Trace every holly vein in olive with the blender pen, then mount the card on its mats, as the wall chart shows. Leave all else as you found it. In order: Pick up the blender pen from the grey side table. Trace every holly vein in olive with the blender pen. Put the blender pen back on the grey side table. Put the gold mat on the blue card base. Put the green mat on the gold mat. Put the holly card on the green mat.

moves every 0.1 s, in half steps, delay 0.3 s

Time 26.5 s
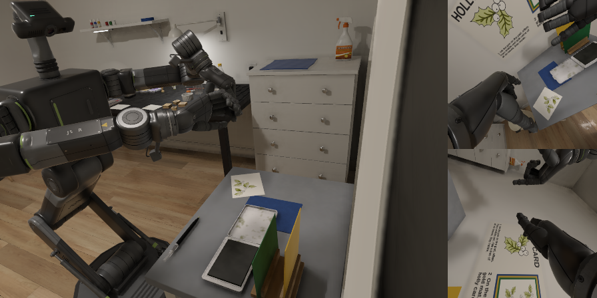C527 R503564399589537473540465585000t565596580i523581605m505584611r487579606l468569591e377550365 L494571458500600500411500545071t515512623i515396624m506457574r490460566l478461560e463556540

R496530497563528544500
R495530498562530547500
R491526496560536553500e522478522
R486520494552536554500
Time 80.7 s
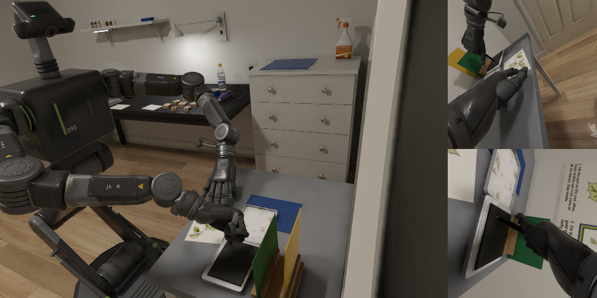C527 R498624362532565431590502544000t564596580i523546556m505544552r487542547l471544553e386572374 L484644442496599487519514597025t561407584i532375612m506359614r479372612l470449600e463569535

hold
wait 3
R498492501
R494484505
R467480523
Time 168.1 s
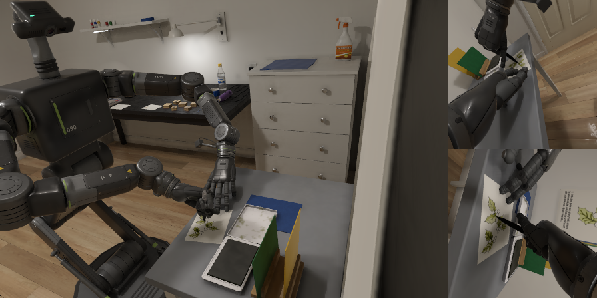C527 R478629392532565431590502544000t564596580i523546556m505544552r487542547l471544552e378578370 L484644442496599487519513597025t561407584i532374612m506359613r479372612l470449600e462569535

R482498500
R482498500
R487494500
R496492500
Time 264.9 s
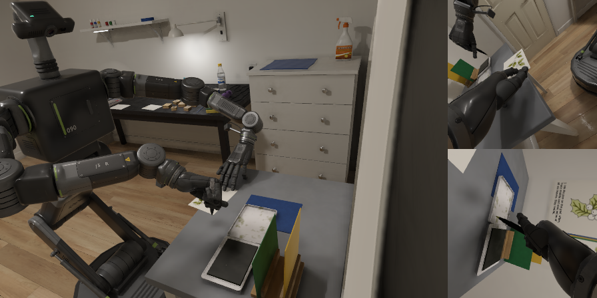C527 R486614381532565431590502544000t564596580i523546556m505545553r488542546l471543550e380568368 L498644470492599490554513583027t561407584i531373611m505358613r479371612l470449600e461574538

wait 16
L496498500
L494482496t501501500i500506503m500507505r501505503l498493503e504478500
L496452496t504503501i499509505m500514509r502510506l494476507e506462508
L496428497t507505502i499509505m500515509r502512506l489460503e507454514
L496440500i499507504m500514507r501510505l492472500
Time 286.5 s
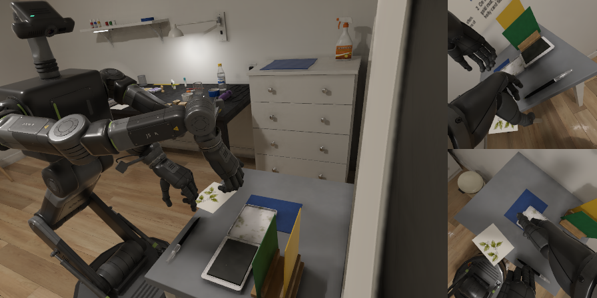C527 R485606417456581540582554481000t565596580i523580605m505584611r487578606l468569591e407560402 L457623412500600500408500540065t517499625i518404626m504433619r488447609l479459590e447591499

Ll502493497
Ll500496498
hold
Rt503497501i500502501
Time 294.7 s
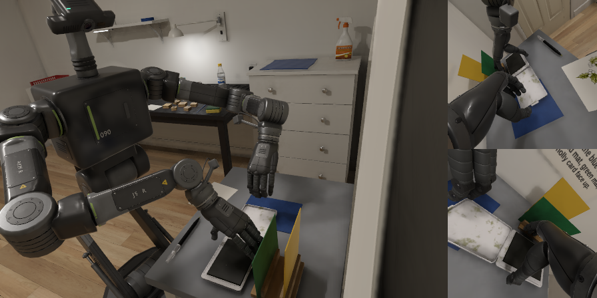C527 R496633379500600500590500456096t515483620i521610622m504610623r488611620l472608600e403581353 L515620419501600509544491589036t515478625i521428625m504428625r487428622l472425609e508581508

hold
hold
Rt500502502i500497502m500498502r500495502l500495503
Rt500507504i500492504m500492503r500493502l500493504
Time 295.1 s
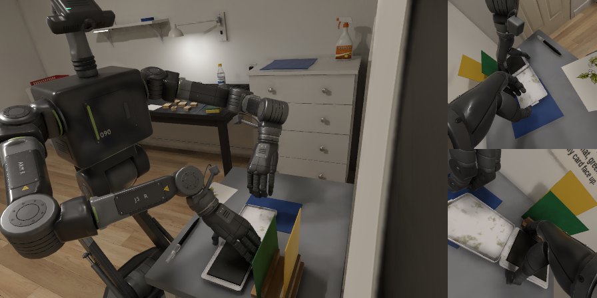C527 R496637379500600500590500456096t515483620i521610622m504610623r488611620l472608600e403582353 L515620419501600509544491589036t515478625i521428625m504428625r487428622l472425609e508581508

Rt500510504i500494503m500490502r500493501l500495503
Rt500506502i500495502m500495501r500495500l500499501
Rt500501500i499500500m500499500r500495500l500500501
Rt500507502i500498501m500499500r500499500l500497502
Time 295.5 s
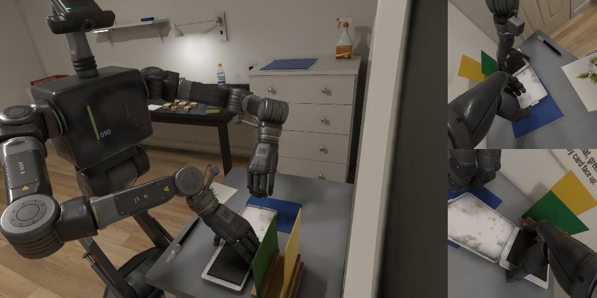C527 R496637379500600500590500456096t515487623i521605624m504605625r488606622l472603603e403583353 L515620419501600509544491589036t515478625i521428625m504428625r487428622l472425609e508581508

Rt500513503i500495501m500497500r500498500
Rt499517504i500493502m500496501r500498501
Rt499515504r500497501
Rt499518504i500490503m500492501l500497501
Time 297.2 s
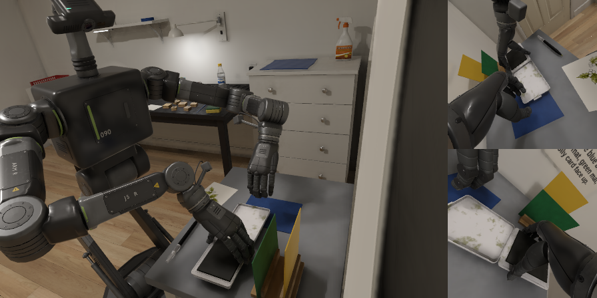C527 R489633378500600500590500456096t515489623i521603625m504602625r487603622l472596606e399581351 L515620418501600509544492589036t515478625i521428625m504428625r487428622l472425609e508581508

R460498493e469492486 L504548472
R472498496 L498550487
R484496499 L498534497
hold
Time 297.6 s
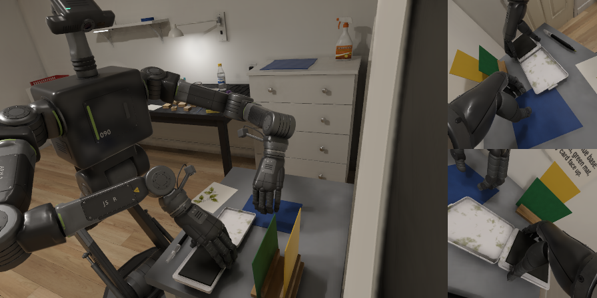C527 R480633376500600500590500456096t515489623i521602625m504602625r487602622l472596606e390582347 L517627410500600509544492590036t515478625i521428625m504428625r487428622l472425609e507584499

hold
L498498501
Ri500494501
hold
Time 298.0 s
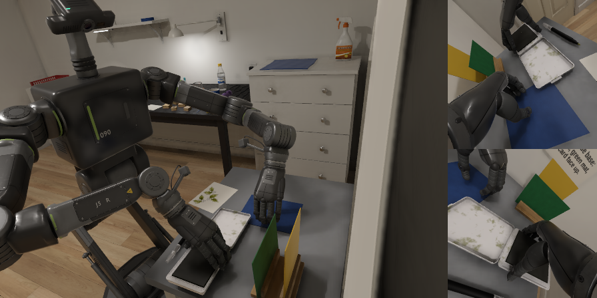C527 R477633376500600500590500456096t515488623i521602625m504602625r487602622l472596606e386581345 L517634408500600509544492590036t515478625i521428625m504428625r487428622l472425609e505587496

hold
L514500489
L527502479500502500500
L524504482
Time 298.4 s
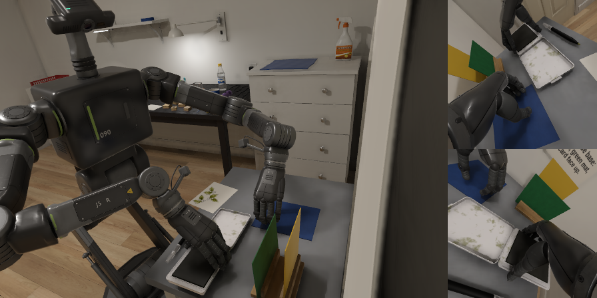C527 R477634376500600500590500456096t515489623i521602625m504602625r487602622l472596606e386581345 L517634408501600509544492590036t515478625i521428625m504428625r487428622l472425609e505587497

L510506493
L501504502
hold
hold
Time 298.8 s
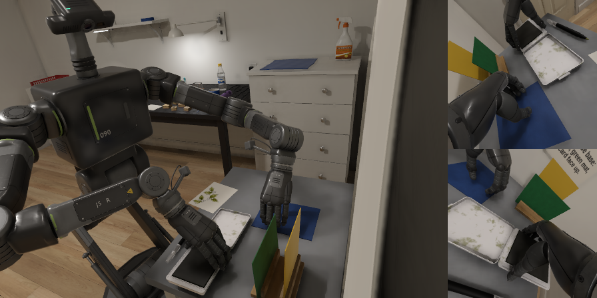C527 R477634376500600500590500456096t515489623i521602625m504602625r487602622l472596606e387581345 L521635405500600509544492589036t515478625i521428625m504428625r487428622l472425609e505586492

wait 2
L497500500
L498502501
L498504501
L498504501
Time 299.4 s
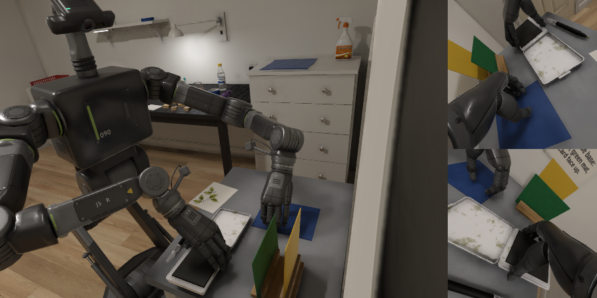C527 R477634376500600500590500456096t515489623i521602625m504602625r487602622l472596606e387581345 L522635405501600509544492589036t515478625i521428625m504428625r487428622l472425609e504586491

L498506501
L498506501
L498496501
hold
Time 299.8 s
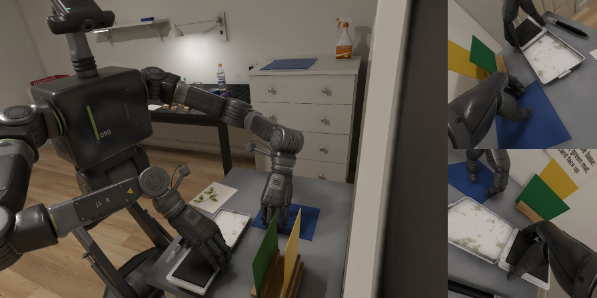C527 R477634376500600500590500456096t515489623i521602625m504602625r487602622l472596606e387581345 L521637405501600509544492589036t515478625i521428625m504428625r487428622l472425609e504587491

hold
hold
hold
hold
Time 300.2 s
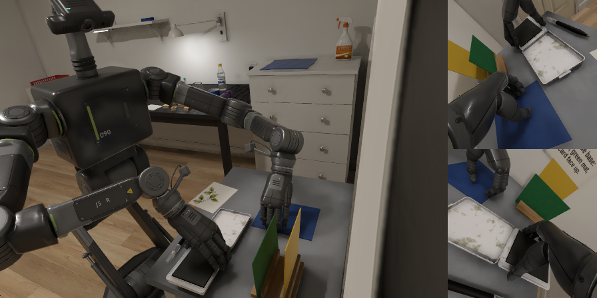C527 R477634376500600500590500456096t515489623i521602625m504602625r487602622l472596606e387581345 L521637405501600509544492589036t515478625i521429625m504428625r487428622l472425609e504587491

L492496489
L485494476502500499500
L485498476
Ri500495501 L493502490
L502504509
L509500521
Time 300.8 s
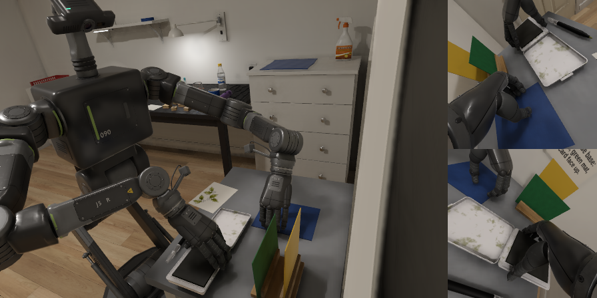C527 R477633376500600500590500456096t515489623i521602625m504602625r487602622l472596606e387581345 L520636402501600510544491589036t515478625i521429625m504428625r487428622l472425609e504587489

L512498526
L512498526
L509498526
L509498526
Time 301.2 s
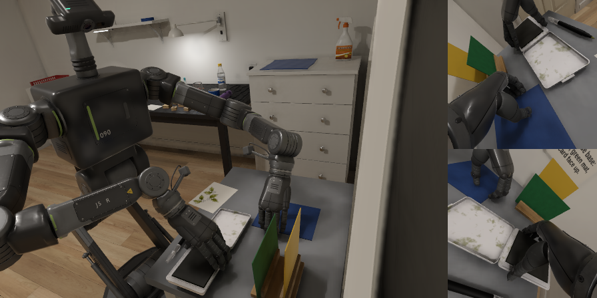C527 R477634376500600500590500456096t515489623i521602625m504602625r487602622l472596606e387581345 L520637403501599510544491589036t515478625i521429625m504428625r487428622l472425609e504587489

L511498527m500501500
L511498524
L506498515
L500498507
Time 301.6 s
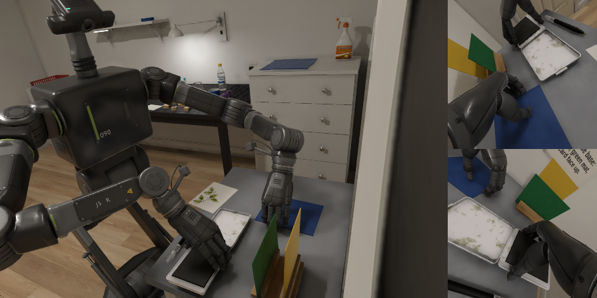C527 R477634376500600500590500456096t515489623i521602625m504602625r487602622l472596606e387581345 L523637408501600510544491589036t515478625i521429625m504427625r487428622l472425609e504587493

hold
L498498501
hold
hold
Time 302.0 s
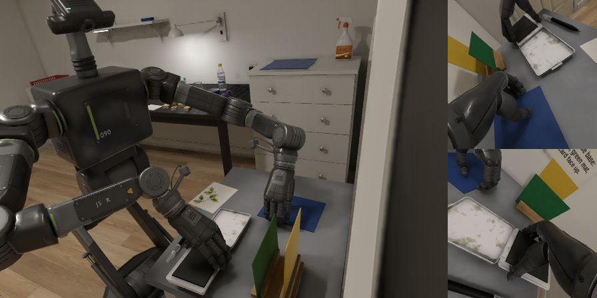C527 R477633376500600500590500456096t515489623i521602625m504602625r487602622l472596606e387581345 L524637411501600510544491589035t515478625i521429625m504428625r487428622l472425609e505587496

hold
L499494498
L496486495m500500501
L496466495
R500496500 L498446501
R512496493t500520504i499496501 L509430521m500500499
R528496487 L517428542
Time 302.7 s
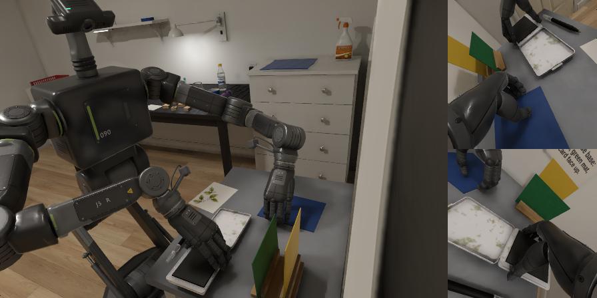C527 R477634376500600500590500456096t515489623i521602625m504602625r487602622l472596606e387581345 L524636410501599510544491589035t515478625i521429625m504428625r487428622l472425609e505587496

R537498482 L522438549e515470539
R540498483 L519456545
R537496482 L513474528
R535496483 L504488512500500500500
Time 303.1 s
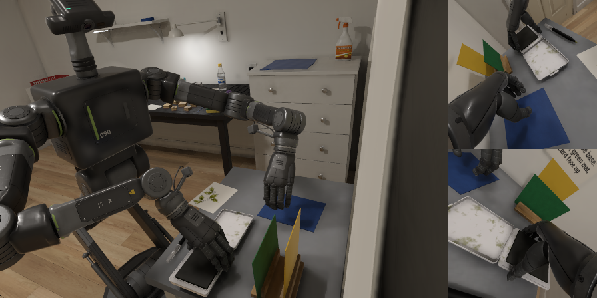C527 R479633374500600500590500456096t515489623i521603625m504602625r487602622l472596606e388580346 L526624414501600510544491589035t515478625i521429625m504428625r487428622l472425609e507582499

R528498487
R516500491
R506504495
R500510500
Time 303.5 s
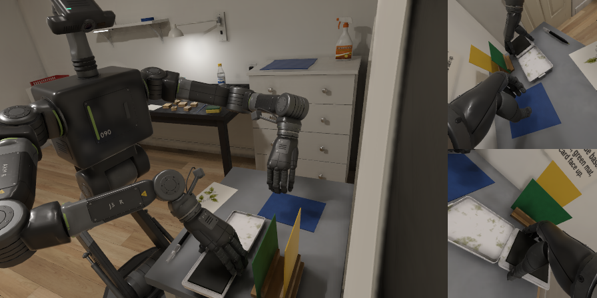C527 R487633371500600500590500456096t515489623i520603625m503602625r487602622l472596606e393580347 L529618420501600510544491589035t515478625i521429625m504428625r487428622l472425609e509579504

R498514501
R498514501
R497508500
Rt499514503i500497501m501495500l500499501
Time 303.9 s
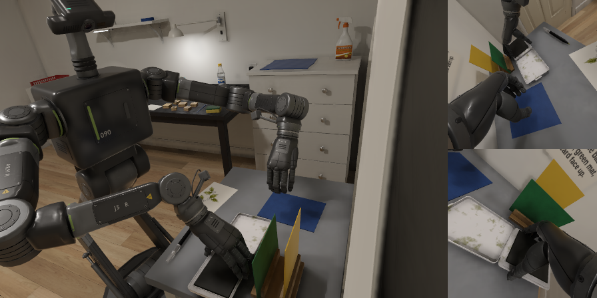C527 R490635370500600500590500456096t515489623i520603625m503602625r487602622l472596606e395581348 L529618420501600510544491589035t515478625i521429625m504428625r487428622l472425609e509579504

Rt500505501i500499500m500498500r500499500l500500501
Rt500499500i500501500m500501500r500501500l500501500
Rt500499499r500502500
Rt500499499i500502499m500502500r500503500l500503498
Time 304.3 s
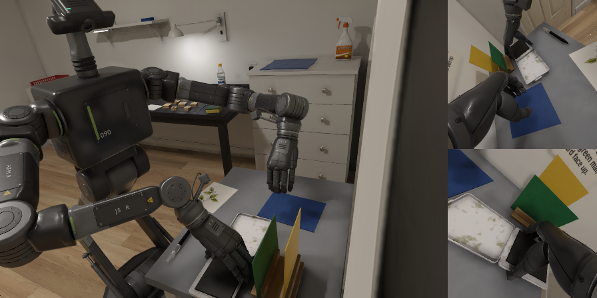C527 R490637370500600500590500456096t515489623i520603625m504602625r487602622l472597606e394582349 L529618420501600510544491589035t515478625i521429625m504428625r487428622l472425609e509579504

Rt500498499i500503499m500503500r500503500l500503498
Rt500496498i500505498m500504500r500504499l500504498
Ri500506497m500503499
Rt500499500i500504498m500505498r500504498
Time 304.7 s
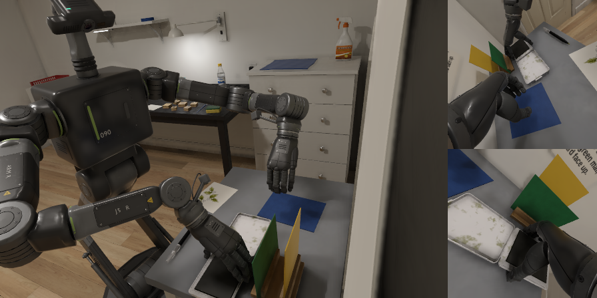C527 R490637370500600500590500456096t516487622i520604625m504604625r487604622l472597606e394582349 L529618420501600510544491589035t515478625i521429625m504428625r487428622l472425609e509579504

Rl500503498
Rt500501500l500505497
Ri501504498l500507496
hold
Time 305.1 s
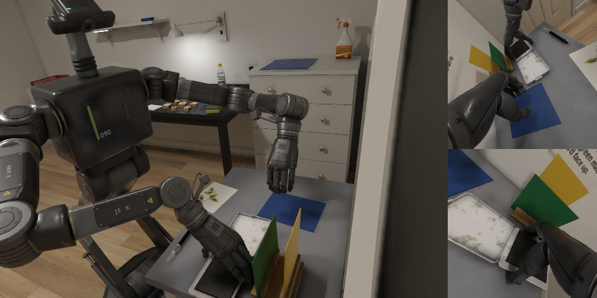C527 R490637369500600500590500456096t516483621i520606624m503608624r487609620l472600604e394582349 L529618420501600510544491589035t515478625i521429625m504428625r487428622l472425609e509579504

hold
Rl499503498
hold
R498484501
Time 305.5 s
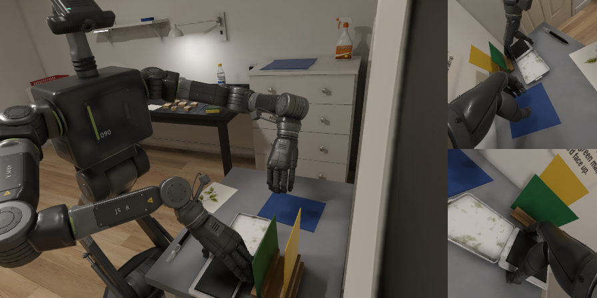C527 R490637369500600500590500456096t516484621i521606624m503611623r487611619l472606601e395582349 L529618420501600510544491589035t515478625i521429625m504428625r487428622l472425609e509579504

R498462501e502478493
R494436502e502466489
R485422506e495462486
R474416512e489462486
R462418519e486464485
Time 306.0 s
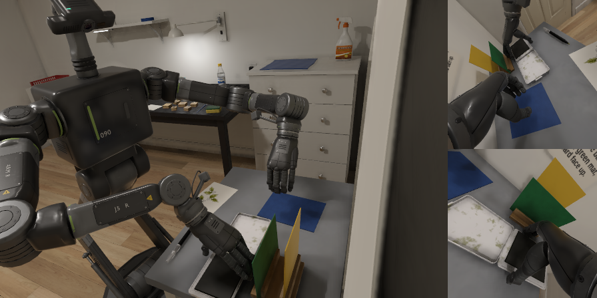C527 R490634370500600500590500456096t515484621i521606624m503611623r487611619l472609599e395580348 L529618420501600510544491589035t515478625i521429625m504428625r487428622l472425609e509579504

R465440517
R480468510
hold
R498498501
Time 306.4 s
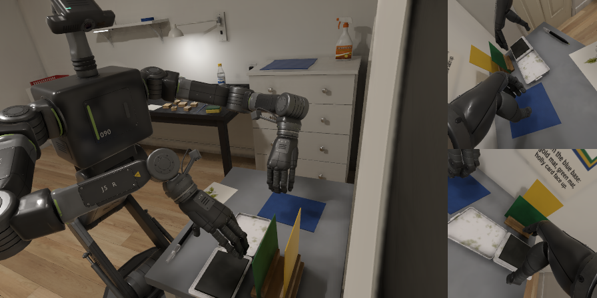C527 R485618372501600500590499456096t515484621i521606624m503611623r487611619l472609599e393573345 L529618420501600510544491589035t515478625i521429625m504428625r487428622l472425609e509579504

hold
hold
hold
hold
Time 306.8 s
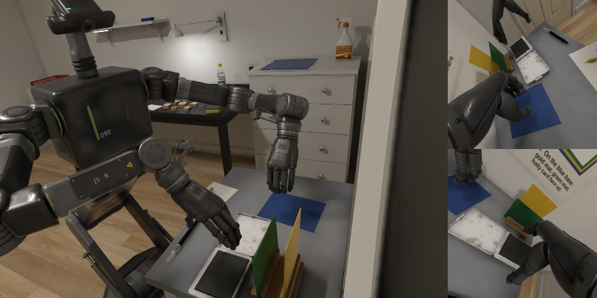C527 R483614373500600500590500456096t515484621i521606624m503611623r487611619l472609599e392571344 L529618420501600510544491589035t515478625i521429625m504428625r487428622l472425609e509579504

hold
Rt500500501i500503499m501499500
Rt500502502i500502500m501498501r500499501l500499500
Rt500504502i500499500m500496502r500498501l500498501
Rr500497502l500497502
Rr500497501
hold
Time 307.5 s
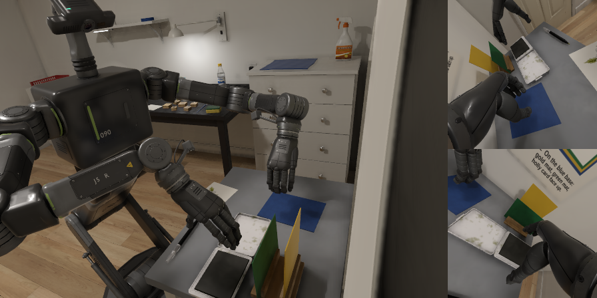C527 R483615373500600500590500456096t515484621i521607624m504610623r487611620l472608600e392571344 L529618420501600510544491589035t515478625i521429625m504428625r487428622l472425609e509579504

hold
hold
Ri500501500
hold
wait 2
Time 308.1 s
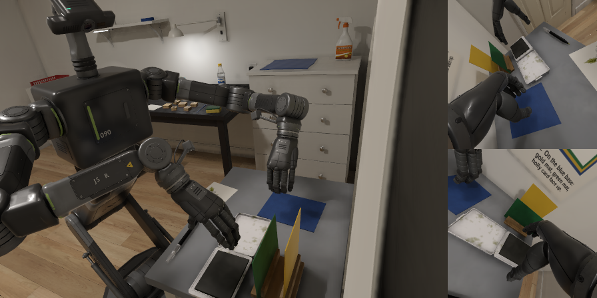C527 R483615373500600500590500456096t516488623i521605624m504607625r487607621l472604602e392571344 L529618420501600510544491589035t515478625i521429625m504428625r487428622l472425609e509579504

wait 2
R509478496t500510501i500492501m500495500r500494500l500497502 L510500507496494501500t500495500i500504500m500504500r500505500l500505500
R523456490t500515501i500486501m500489500r500489500l500492504 L524500512491490504500t500494500
R530444487500500500500t499515501i500486501m500488500r500487500l500491505 L532500519489486506500t500494500i500504500m500504500r500505500l500505500
R535442486t499513500i500488500m500488500r500487500l500492504 L535500519486484505500t500495500i500504500m500504500r500505500l501505500
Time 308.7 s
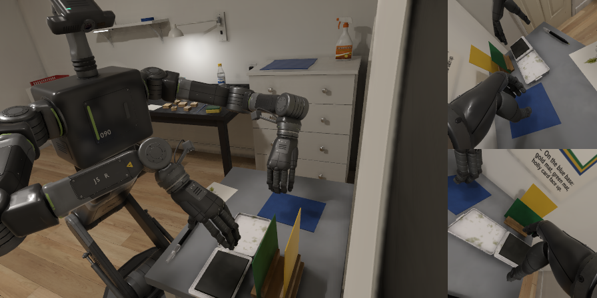C527 R483615373500600500590500456096t515488623i521606624m504607625r487607621l472604602e392571344 L529618420501600510544491589035t515478625i521429625m504428625r487428622l472425609e509579504

R544434479501500502500t500514500i500488500m500488500r500487500l501492503 L544500522482480506500t500495500i500504500m500504500r500505500l501505500
R559424472t500513500i500489500m500488500r500487500l501489502 L556502528479476509500t500495500i500505500m500504500r500505500l500505500
R575428466501500502500t500512500i500488500m500488500r500488500l500489501e562454528 L561504531477472510500t500495500i500505500m500504500r500505500l500505500
R587438459t500510500i500488500m500488500r500488500l500489500e572454538 L563504533477472510500t500495500i500505500m500504500r500505500l500505500
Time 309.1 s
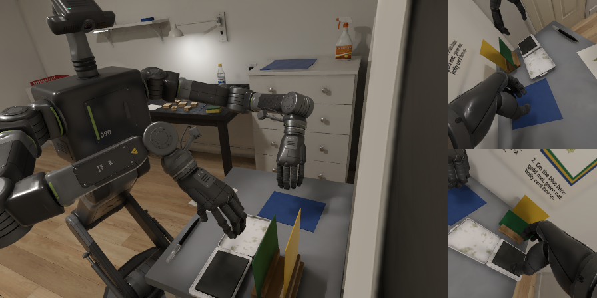C527 R490604370500600500590500456067t515507624i521587625m504591625r487589621l472593608e396567345 L536619423497600501535500594022t515471625i521434625m504434625r487435622l473433609e509581508

R596452455500500503500t500508500i500495500m500488500r500490500l500490500 L561504531476472508500t500495500i500505500m500504500r500505500l500505500
R599468452t500502500i500495500m500495500r500495500l500490500 L561502531476472508500t500495500i500505500m500505500r500505500l500505500
R592496455500500500500t500502500m500495500r500497500l500496500 L557504529477472510500t500495500i500505500m500505500r500505500l500505500
R579524462500500500500m500499500l500497500 L553502527479474509500t500495500i500505500m500505500r500505500l500505500
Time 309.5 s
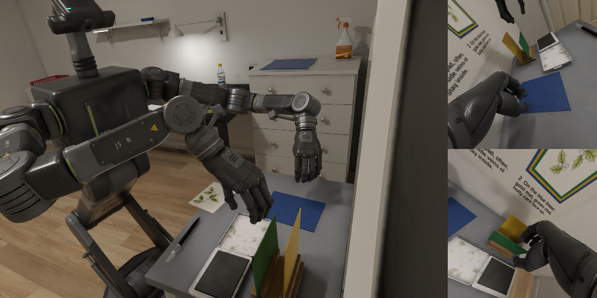C527 R506591363498600502590503456036t515522624i521572625m504575625r487573621l473578609e408558351 L548620428491598484516517597010t515465625i521441625m504439625r487442622l472439609e507584514

R552530473t500499500r501500500l500499500 L536500518486482505500i500505500m500505500l500504500
R522516486t500501500i500498500m500499500r500499500 L514498509494492502500m500505500
Rt501507498i500496499m500497499 Lt500495498i500503499m500501500
Rt500501500i500499500m500499500 Lt500489496i500506498m500501499
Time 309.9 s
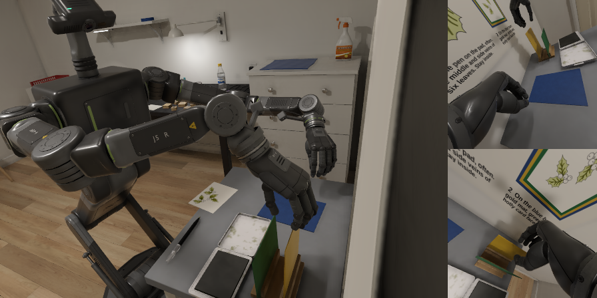C527 R524591355495600503590505457029t515525624i521568625m504570625r487569621l472571609e424554365 L560621433490594467496533594000t515459625i521446626m504445625r487448622l472446609e506587518

Ri500501500m500499500 Lt501485495i499508497m500502499
Lt502485494i499509496m500503498
Rt500499500
Lt502487495
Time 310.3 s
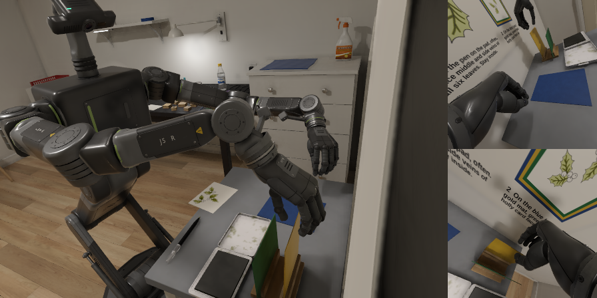C527 R525592353496600502590504456025t515527624i521566625m504568625r487568621l472571609e427554368 L561621434490593466494534594000t515456624i522447626m504448625r487449622l472447609e505587518

hold
R496498501 Lm501502499
hold
hold
hold
